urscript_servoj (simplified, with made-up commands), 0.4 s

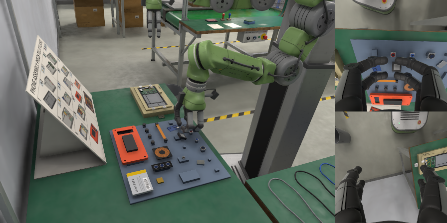R joints 6 -23 94 46 107 162 11, 472 -241 213, 0 0 -100, 0 100 0, 126, tips 18 -74 147, 18 74 147, -18 74 147, -18 -74 147. L joints 12 -24 33 101 135 127 46, 395 265 29, 12 2 -99, -24 97 -1, 13, tips 18 15 130, 18 -14 131, -18 -14 131, -18 14 131. Torso joints 749. Camera 558 938 537, -12 -83 -54, -99 12 5
right: servoj([0.1106, -0.3983, 1.6487, 0.8019, 1.8748, 2.8307, 0.1933])
right: rq_move(0)
right: set_thumb([0.018, -0.074, 0.147])
right: set_index([0.018, 0.074, 0.147])
right: set_middle([-0.018, 0.074, 0.147])
right: set_ring([-0.018, -0.074, 0.147])
left: servoj([0.2143, -0.4254, 0.5683, 1.7546, 2.3557, 2.2201, 0.8082])
left: rq_move(230)
left: set_thumb([0.018, 0.015, 0.130])
left: set_index([0.018, -0.014, 0.131])
left: set_middle([-0.018, -0.014, 0.131])
left: set_ring([-0.018, 0.014, 0.131])
set_torso([0.749])

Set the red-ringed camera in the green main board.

left: servoj([0.2243, -0.4258, 0.5535, 1.7530, 2.3670, 2.1940, 0.8146])
